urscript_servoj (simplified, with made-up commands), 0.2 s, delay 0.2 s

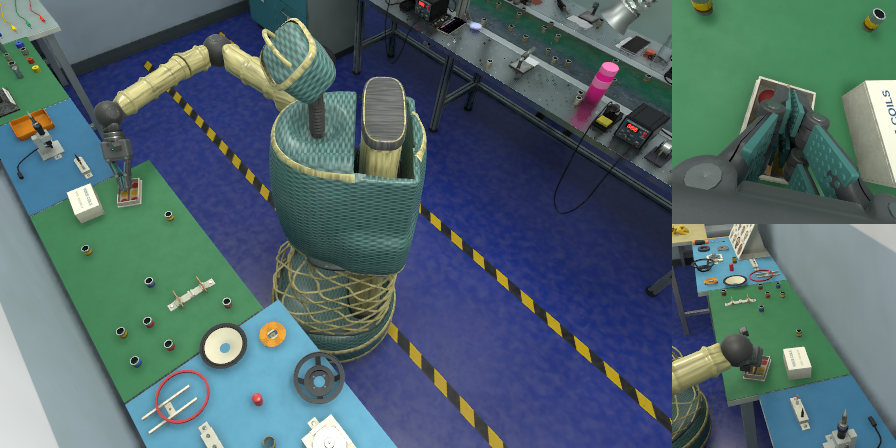R joints 91 43 91 104 125 62 -53, 700 -1 848, -18 66 -72, 96 27 1, 2. Torso joints 442. Camera -46 938 1987, 3 -58 -81, -100 -5 1
servoj([1.5918, 0.7592, 1.5948, 1.8114, 2.1754, 1.0894, -0.9330])
rq_move(251)
set_torso([0.442])

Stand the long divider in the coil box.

servoj([1.5884, 0.7565, 1.5892, 1.8085, 2.1728, 1.0889, -0.9334])
rq_move(255)
